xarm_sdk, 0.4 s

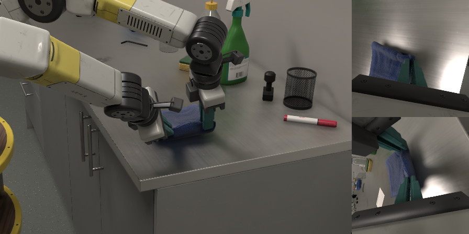R 658 -35 955, 39 68 -62, 18 -72 -67, 5. L 757 -3 958, 11 40 -91, 23 -90 -37, 8. Camera 552 -1176 1526, 10 90 -43, 99 -10 3
right.set_servo_cartesian([657.8, -35.1, 954.6, -132.8, -23.8, -9.3])
right.set_gripper_position(41)
left.set_servo_cartesian([757.4, -3.3, 958.0, -157.7, -10.9, 9.8])
left.set_gripper_position(62)

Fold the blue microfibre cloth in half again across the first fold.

right.set_servo_cartesian([657.5, -35.3, 954.7, -132.8, -23.7, -9.2])
right.set_gripper_position(296)
left.set_servo_cartesian([757.6, -3.3, 958.0, -157.6, -11.0, 9.8])
left.set_gripper_position(294)
